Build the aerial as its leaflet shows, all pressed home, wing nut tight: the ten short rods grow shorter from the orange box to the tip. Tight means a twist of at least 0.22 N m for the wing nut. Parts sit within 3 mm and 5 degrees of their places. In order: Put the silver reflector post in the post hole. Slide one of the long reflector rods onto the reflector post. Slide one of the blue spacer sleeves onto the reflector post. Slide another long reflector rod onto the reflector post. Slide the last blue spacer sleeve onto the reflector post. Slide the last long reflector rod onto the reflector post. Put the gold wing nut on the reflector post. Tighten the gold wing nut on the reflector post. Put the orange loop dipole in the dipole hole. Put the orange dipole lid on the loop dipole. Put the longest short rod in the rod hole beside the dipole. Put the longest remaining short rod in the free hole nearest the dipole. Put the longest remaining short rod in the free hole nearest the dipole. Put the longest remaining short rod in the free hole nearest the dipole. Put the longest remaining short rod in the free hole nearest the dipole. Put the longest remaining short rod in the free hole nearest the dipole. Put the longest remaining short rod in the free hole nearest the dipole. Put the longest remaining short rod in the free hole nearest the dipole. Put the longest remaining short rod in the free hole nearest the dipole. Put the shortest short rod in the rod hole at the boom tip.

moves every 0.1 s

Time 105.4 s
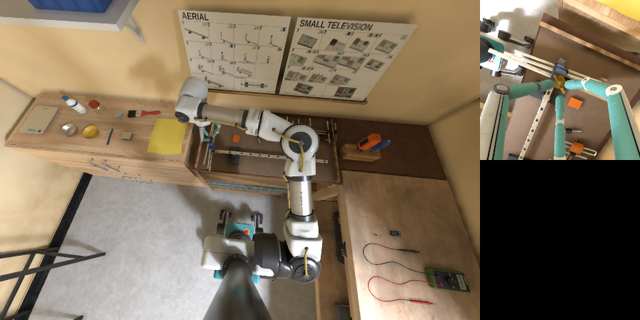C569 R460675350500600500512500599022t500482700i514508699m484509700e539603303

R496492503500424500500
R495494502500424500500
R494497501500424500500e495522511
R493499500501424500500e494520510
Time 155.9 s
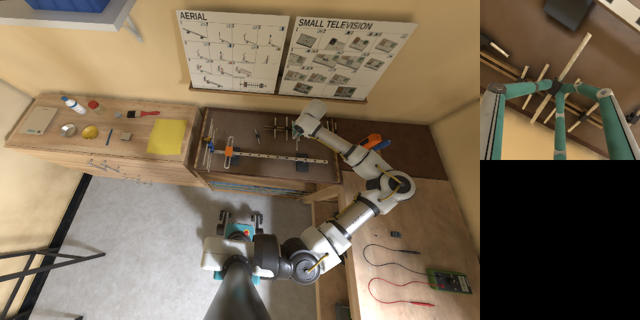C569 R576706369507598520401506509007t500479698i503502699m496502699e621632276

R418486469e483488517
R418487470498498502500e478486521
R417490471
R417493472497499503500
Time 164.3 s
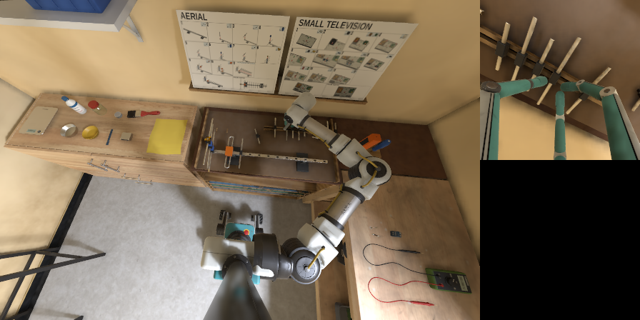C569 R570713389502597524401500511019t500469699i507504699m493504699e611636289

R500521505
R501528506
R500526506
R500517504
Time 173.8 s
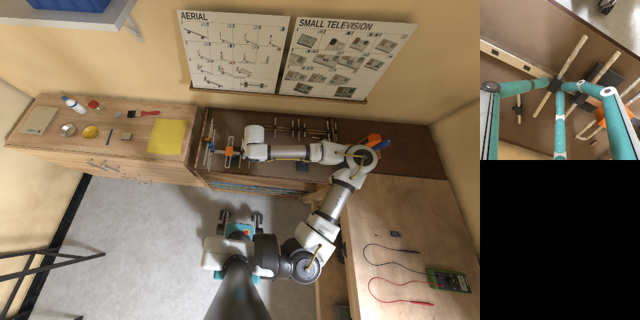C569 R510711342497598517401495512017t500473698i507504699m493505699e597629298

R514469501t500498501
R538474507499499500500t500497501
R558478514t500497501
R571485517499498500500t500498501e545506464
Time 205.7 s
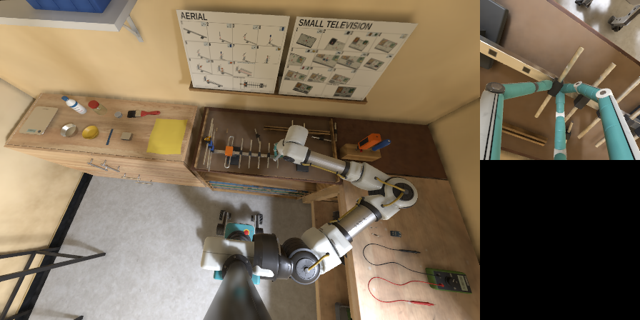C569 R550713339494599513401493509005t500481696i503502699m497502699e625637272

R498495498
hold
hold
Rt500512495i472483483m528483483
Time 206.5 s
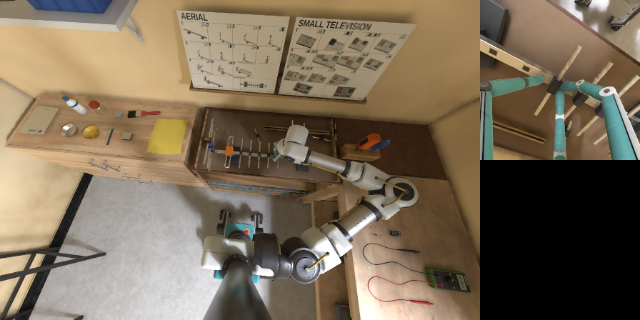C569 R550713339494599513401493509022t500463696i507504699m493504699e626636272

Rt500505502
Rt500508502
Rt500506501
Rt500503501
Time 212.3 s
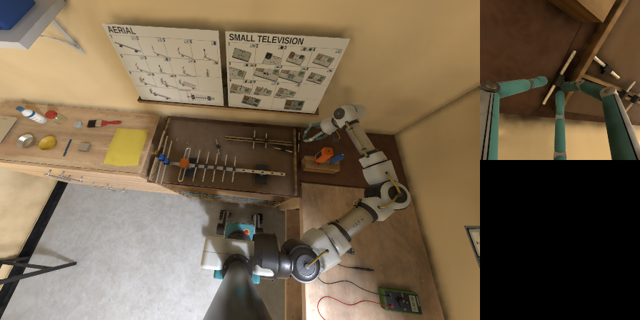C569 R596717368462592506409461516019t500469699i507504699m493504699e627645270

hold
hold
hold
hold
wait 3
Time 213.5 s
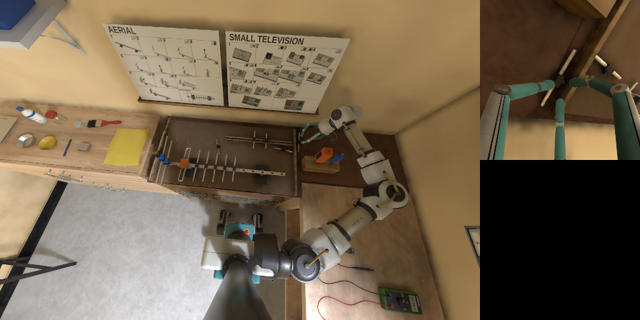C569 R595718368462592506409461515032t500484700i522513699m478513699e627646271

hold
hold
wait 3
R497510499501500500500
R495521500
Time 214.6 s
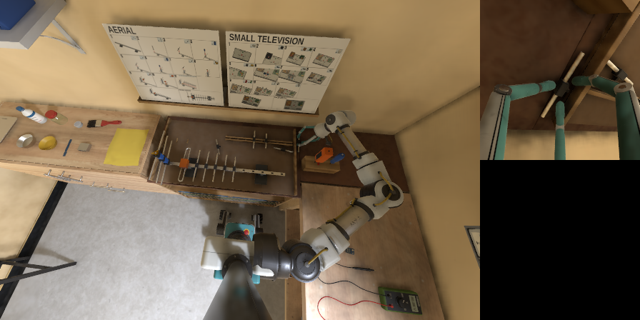C569 R594728369462592507409461515036t500485699i525515700m475515699e626650272

hold
hold
Rt500504500i496497500m504497500
hold
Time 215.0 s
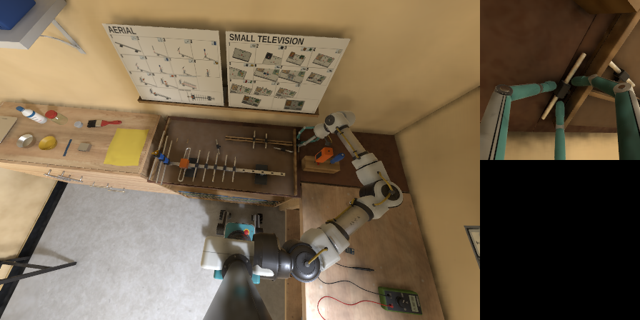C569 R594728369462592507409461515031t500487699i523513700m477513699e626650272

Rt500504500i496497500m504498500
R498498499t500504500i495498500m504498500
Rt500504500i495498500m504498500
R499496499t500504500i495498500m504498500
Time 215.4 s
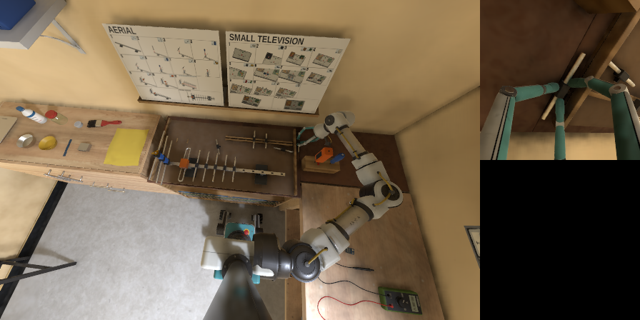C569 R593728369462592507409461515023t500492700i519511700m480511700e626650272

R501487499t500503499i495497499m505497499
R504475498499502501500t500510496i486491495m515492495e499491501
R507462495495508504500t500517492i476486490m524486490e499486501
R509456492489517507500t500519492i474485489m526485489
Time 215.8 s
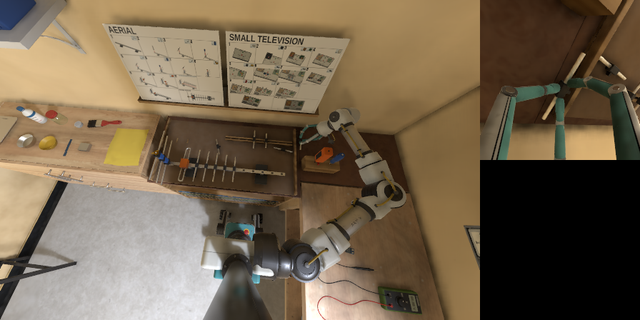C569 R595720368460591506411459520018t500495698i518510699m482510699e627648272

R506453488483526510500t500517492i474486489
R501454485478532512500t500516493
R493458482475535513500
R486462481472536513500t500515494m526485489e500490497
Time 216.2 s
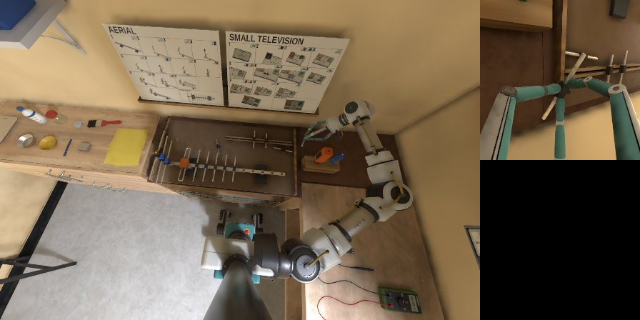C569 R595706363449586501432459560018t500495697i517510699m482510699e627643270

R478467480471536513500e501489497
R472470480470536512500
R466474478469535511500
R462479477469533511500
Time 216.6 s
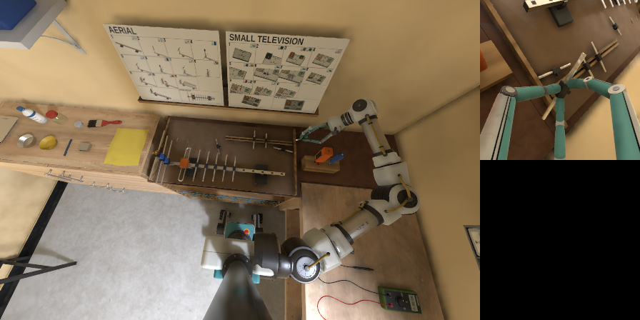C569 R586696358438578497464475590018t500495697i517510699m482510699e628640267

R458483477468532511500
R455486477469531510500
R452487475469529509500e507499486
R449489475469528509500e507498485
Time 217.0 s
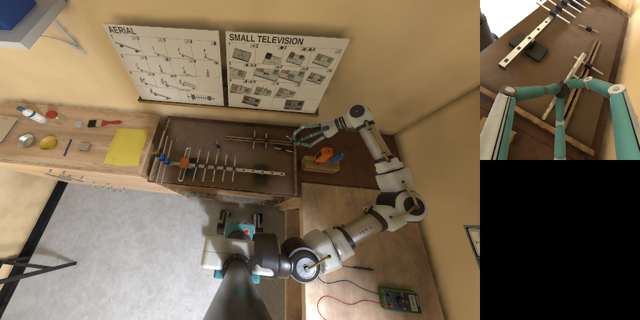C569 R569690349427568495505513599018t500495697i517510699m482510699e631639262

R447493475469527509500e506498486
R446496475469526509500i473486489m527486489e506499486
R445498474470525508500
R443500473470524508500
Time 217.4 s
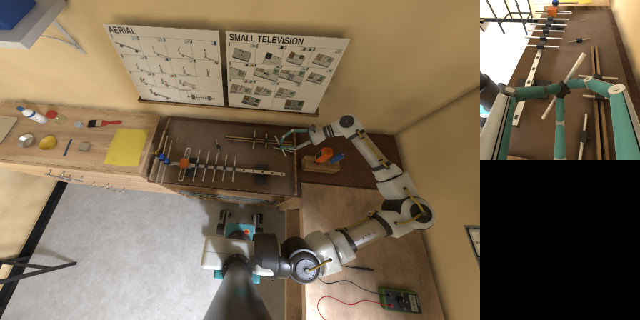C569 R550689341419558495530548582018t500495697i517510699m482511699e633638256

R442503473470523508500
R442505473471522508500
R442509472471521508500t500514495e504502492
R442512472471521508500e503504495
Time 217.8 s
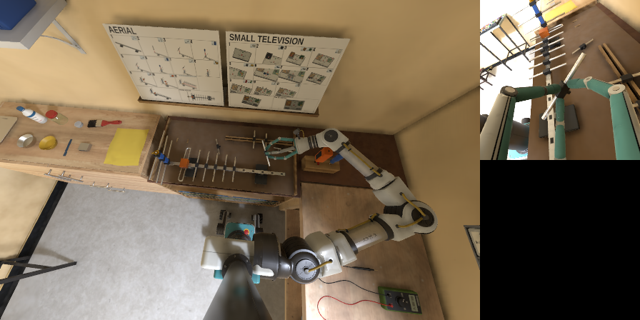C569 R531691332413550499542575551018t500495698i517510699m482510699e635639253

R442515471471521508500e502508497
R443520471472520508500e503513499
R446527470474520508500e502516500
R451532470476518507500e500513505
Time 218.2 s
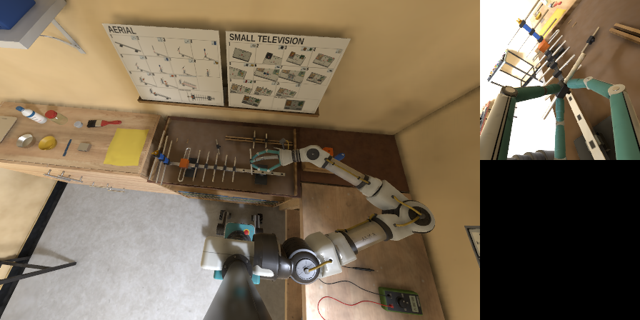C569 R512697323409542505542590514018t500495698i517510699m482510699e635641253

R464535476481514505500e498514507
R477534484488510503500e497512508
R489524492494505502500e499511504
Ri473487488m528487488
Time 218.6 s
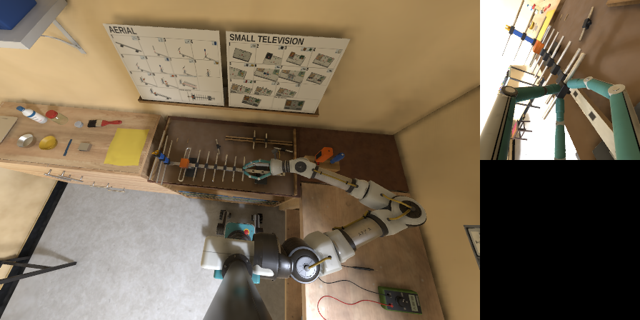C569 R504708318408539509539592496018t500495698i517510699m482510699e635645256

hold
hold
hold
R499505499500501499500
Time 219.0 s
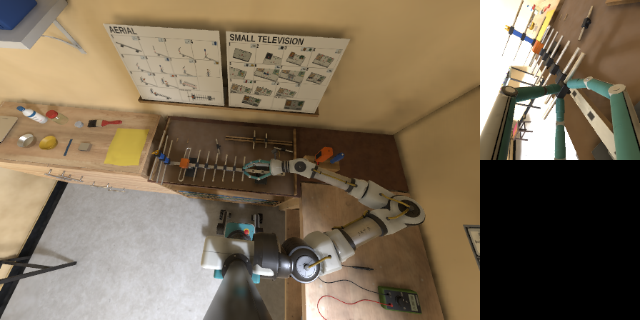C569 R504709318408539509539592496018t500495698i517510699m482511699e635646257

R499511499
R499515499
R500514500
R499509499
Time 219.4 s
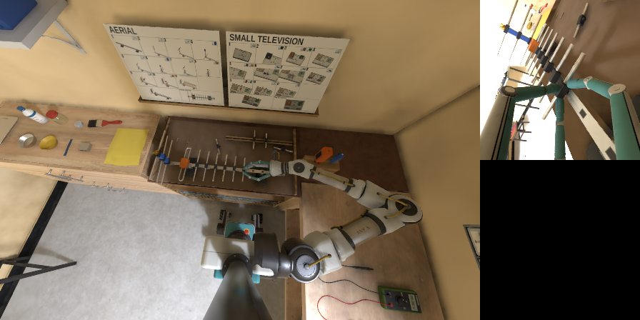C569 R504713319409539510539592496018t500494698i517510699m482510699e634647258

R498505499
hold
hold
R498507499t500527488i459481480m541481480
R498513499t500539479i446473466m555473466
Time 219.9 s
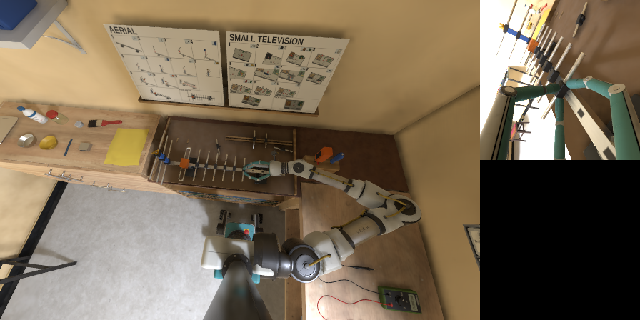C569 R504714319408539510539592496018t500494698i517509699m482509699e634648258

R498519499t500540478i445472465m556473465
R498522499499500499500t500543475i447471466m554472466
R497520499
R496516499
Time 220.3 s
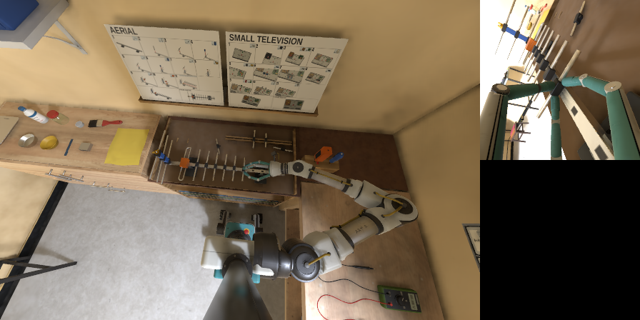C569 R505717320408538510538592496021t500484697i517499697m483499697e634651260

R496506499e501507498
R495498499e502503496
R495492499e502498496
R496488499
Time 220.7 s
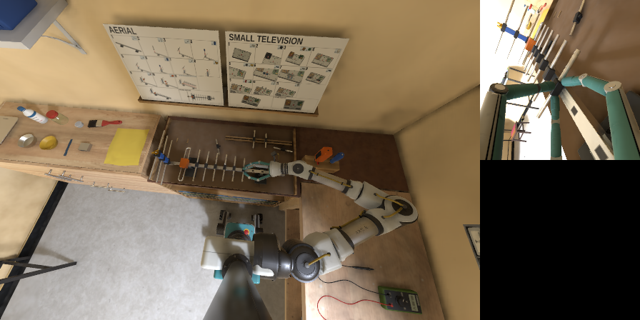C569 R504716319408539510539592496019t500486696i517501697m483501697e634651258

R496490499t500548478m553477467
Rt500543480i448473467m552473467
hold
hold
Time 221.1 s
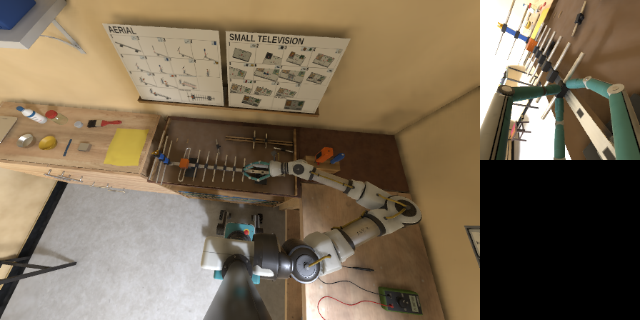C569 R504713318409540510540592495016t500495695i517509699m483509699e634648257

Rt500510496i476485488m525485488
Rt500495500i516509500m484509500
Rt500493500i515509499m485509499
Rt500493500i516509500m484509500
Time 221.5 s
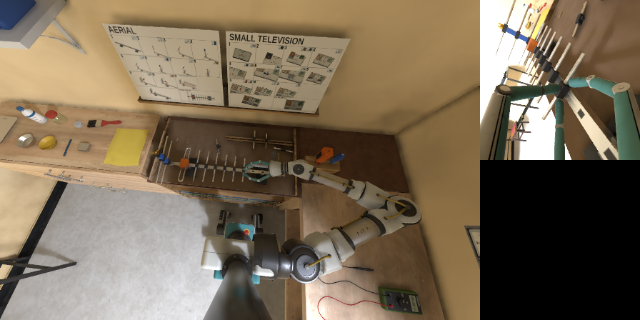C569 R504713318409540510540592495033t500491695i526514698m474514698e634648257

Rt500496501i507504500m494503500
Rt500498503i497499501m504498501
Rt500499503i493497501m507497501
Rt500499502m506497501
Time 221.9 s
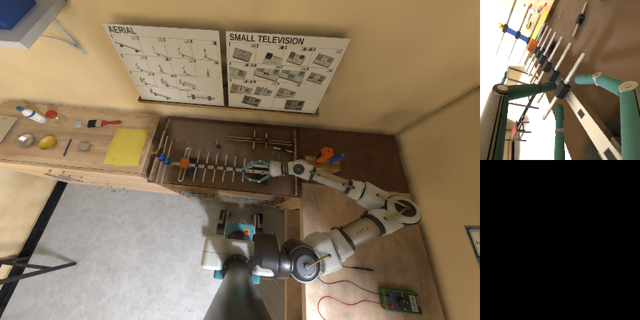C569 R504713318409540510539592495040t500486698i529516699m471516699e635649257

Rt500499502i496498501
Rt500499501
Rm501500500
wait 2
R509496498
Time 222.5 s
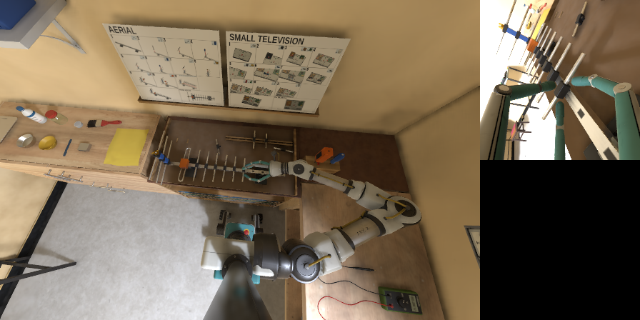C569 R504713318409540510539592495036t500485699i525514700m475514699e635649256

R518493497500499497500
R517484501500496488500e503487490
R508477508500493477500e493468512
R500476522498492465500
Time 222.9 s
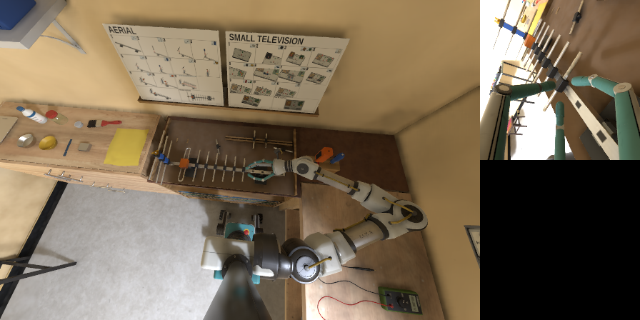C569 R509710318413549506549587497036t500485699i525514700m475514699e635645254

R500481535496494458500
R503489546495498455500
R505497552496501456500
R507505555500504459500e430444558
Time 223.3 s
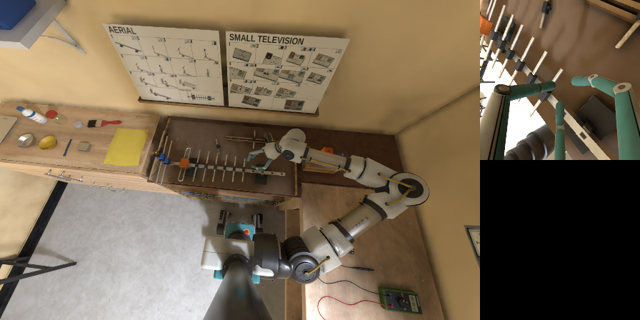C569 R512708329441581499581559497036t500485699i525514700m475514699e619623275

R508510557503506462500e427455552
R510516557507507465500e429465544
R510518555509507469500e432477539
R508519546510505476500
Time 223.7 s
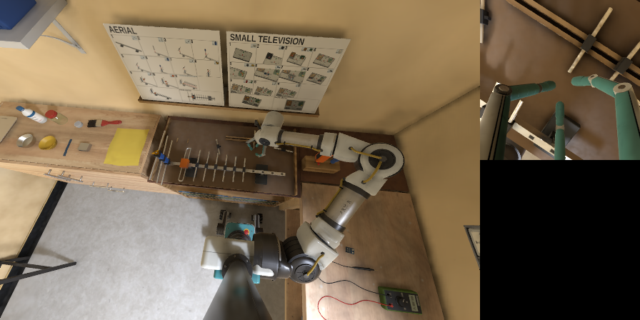C569 R520714351486599505599515492036t500485699i525514700m475514699e595609292

R506516536509504483500
R504510521507502490500
R502504509
hold
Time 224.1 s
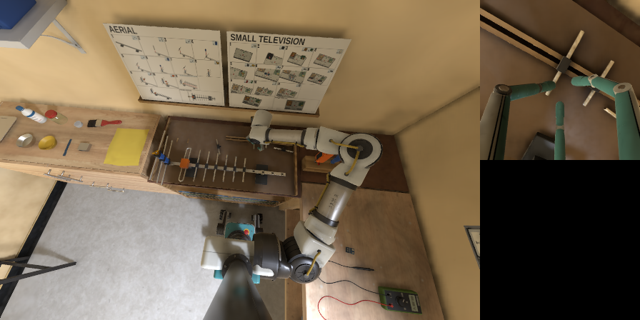C569 R523718361502599513599500489036t500485699i525514700m475514699e585608297

hold
hold
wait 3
R499500499
hold
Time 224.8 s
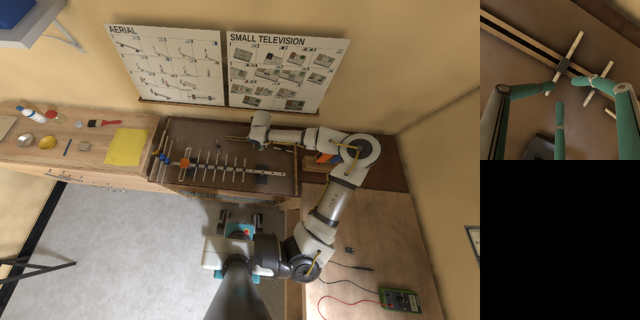C569 R523718362502599514599500489036t500485699i525514700m475514699e585608297

hold
Rt500486500i485491500m514492501
hold
Ri486492500m515491500
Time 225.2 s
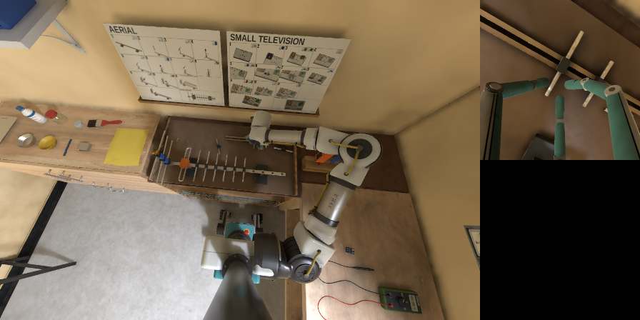C569 R523719362502599514599500489027t500474699i514508700m485509700e585608297

hold
hold
hold
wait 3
R501504509
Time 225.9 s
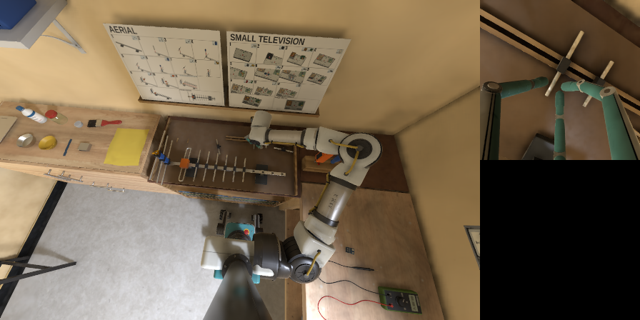C569 R523719362502599514599500489018t500471699i508504700m492504700e585608297

R502509520500499500500
R502512526
R502511525
R501507516
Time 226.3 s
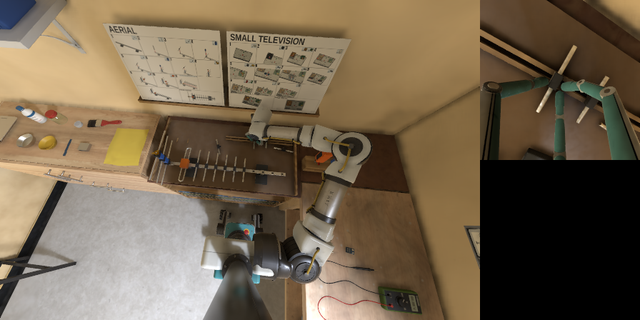C569 R524723369501599513599500490018t500471699i508504700m492504700e583612300

hold
hold
hold
hold
Rt500505500i495497500m505498500
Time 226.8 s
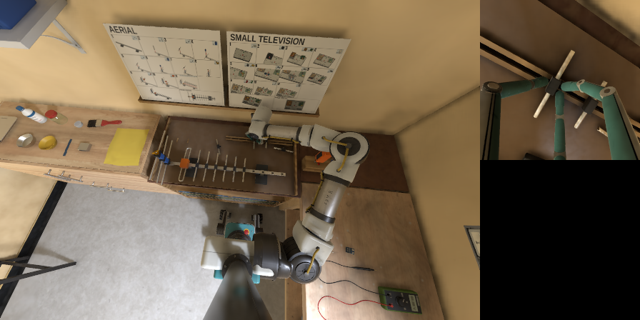C569 R524723371501599514599500490018t500471699i508504700m493504700e583614301

hold
Rt500505500i495497500m505498500
R499497498t500500501
R498490494t500508498i487493494m512493494e501493496
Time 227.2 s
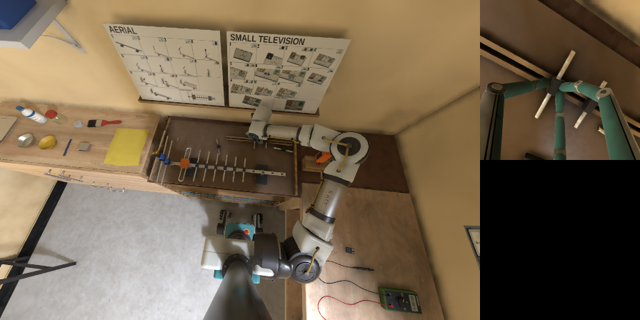C569 R524723371501599514599500490012t500475700i505502701m495502700e583614301

R498483487500497500500t500518494i476487487m523487488
R499482476499489501500t500525491i468482481m531483482
R502487465497479502500i469483482
R504490457494468503500t500523492i468482482m531483482
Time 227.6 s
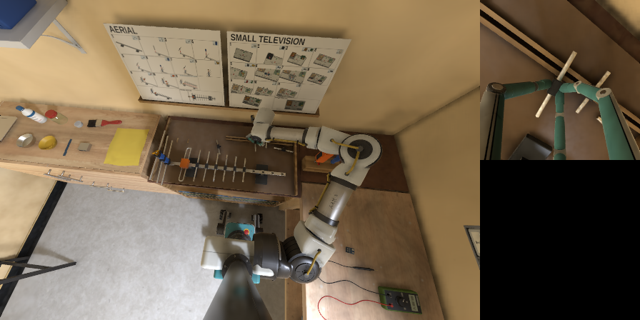C569 R524719364499599513600501500007t500479698i504502700m497502699e587610297

R505489454493460504500e535506482
R503485455492455504500e531506483
R502483459493452504500
R499482464495450504500
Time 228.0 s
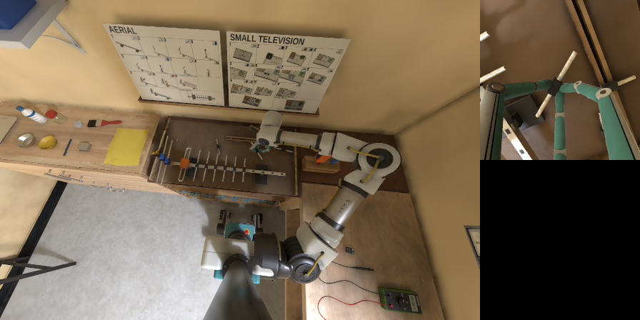C569 R525714347490600501584508553007t500479698i503502700m497502699e598611291

R498482467496448504500
R496483470498447504500e513510495
R494484473499446504500e509508497
R493486475500445505500e506508499
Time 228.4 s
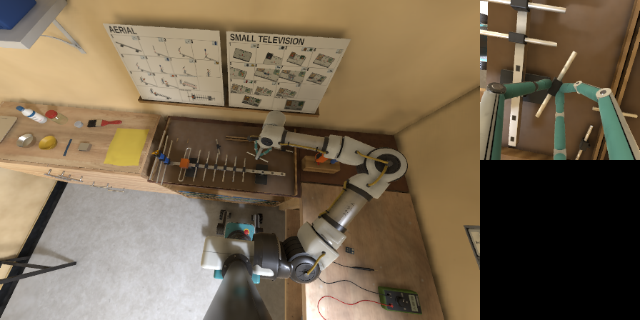C569 R524709338488599493545512589007t500479698i504502700m497502699e603615289

R492487476501444505500
R492488477503444505500
R490489478503444505500
R489491478504444505500e503509502
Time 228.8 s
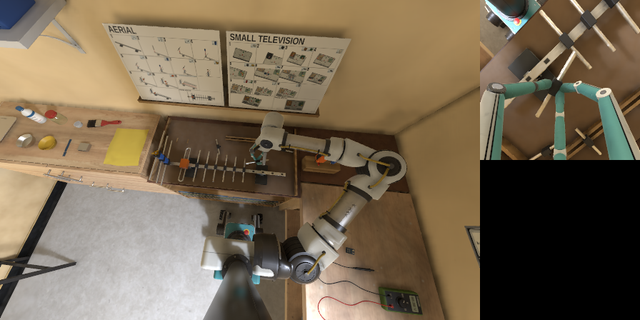C569 R521704329489599487473509596007t500479698i504502700m497502699e605617288

R488493479504444506500e500508504
R488496479504444506500e500510505
R488498480504444506500e499511506
R488502480504445505500e498513508
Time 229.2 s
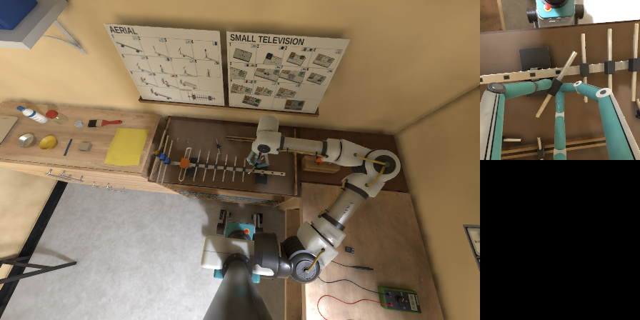C569 R517704323491598485419501559007t500479698i504502700m497502699e604621291

R488506481505447505500e498511506
R489509484504457504500e498514507
R491512488503468503500e499513506
R494510492502482501500e500509504
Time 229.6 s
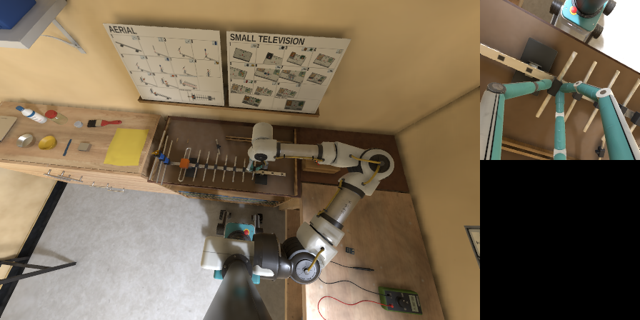C569 R515706317493599486402496518007t500479698i504502700m497502699e603624293

hold
hold
R499499499500500500500
hold
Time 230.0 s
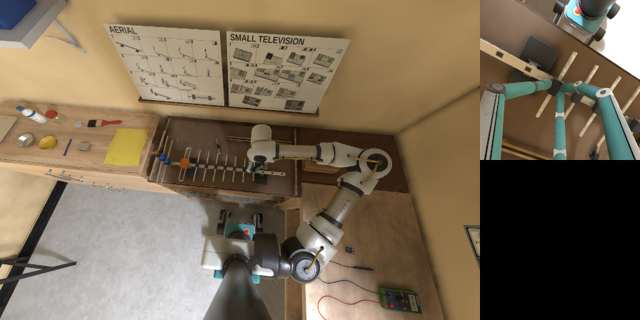C569 R514708317494599486401495510007t500479698i504502700m497502699e603625294

R499500500
R500505499504500500500
R500510498507500500500
R499514497507500500500
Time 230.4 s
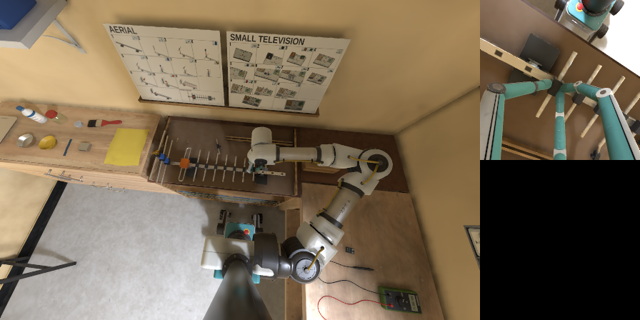C569 R515710317494599491401495510007t500479698i503502700m497502699e604626293

R498514497
hold
R499505499
hold
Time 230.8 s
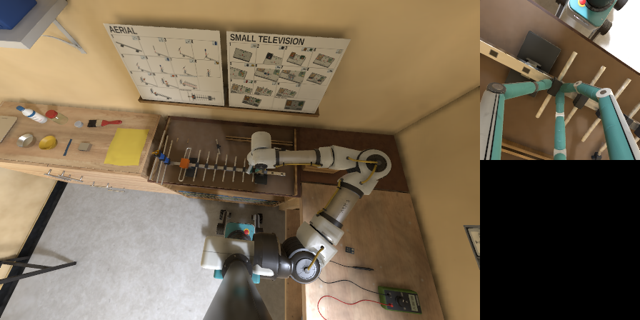C569 R514713317494600493401495510007t500479698i504502700m497502699e604627293

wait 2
R499506499t500534486i456474469m544475470
R499511499t500542481i447470459m552470460
R499515499t500543480i446469457m553469458
R499518499
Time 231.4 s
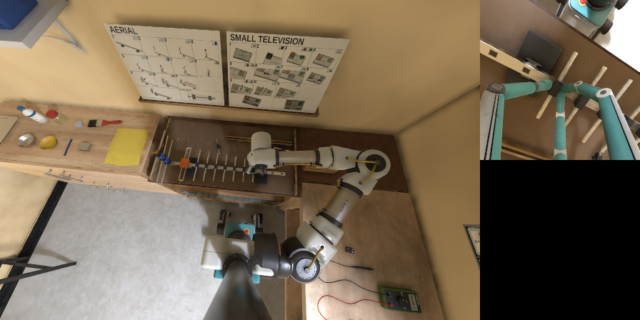C569 R514714318494600494401495510005t500480697i503502699m497502699e604628294

R499517499
R499513499i446469458
R499504499
R499495499
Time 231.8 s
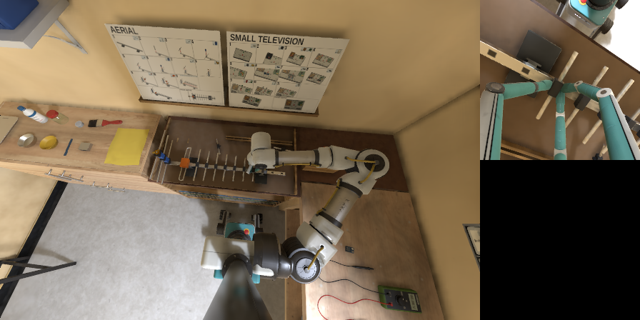C569 R514715319494600494401495510005t500480696i503502699m498502698e604629295

R499493499
Rm552469459
hold
hold
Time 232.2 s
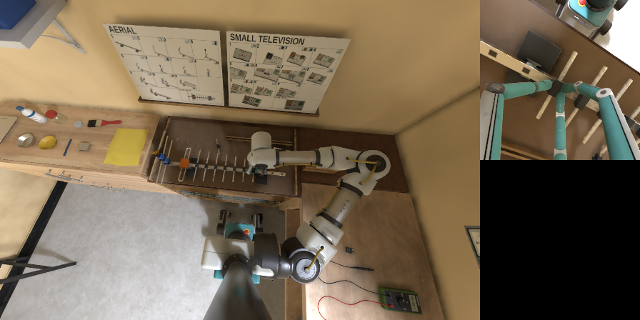C569 R514714317494600493401494510005t500480697i503502699m498502699e604628293

Rt500489500i504502500m495502501
Rt500483500
Rt500483500
Rt500491501
